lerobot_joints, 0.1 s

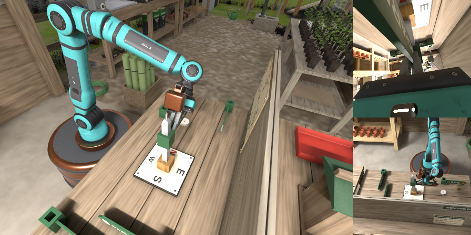R joints -22 5 103 -46 81 107, 695 90 216, 21 -68 -70, 96 29 0, 8. Camera 1012 -281 712, -46 57 -68, 75 66 5
{"j1.pos": -22.4, "j2.pos": 5.2, "j3.pos": 103.4, "j4.pos": -45.9, "j5.pos": 80.8, "j6.pos": 107.2, "grip.pos": 7}

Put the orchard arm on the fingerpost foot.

{"j1.pos": -22.4, "j2.pos": 7.1, "j3.pos": 108.6, "j4.pos": -46.8, "j5.pos": 75.8, "j6.pos": 112.3, "grip.pos": 0}
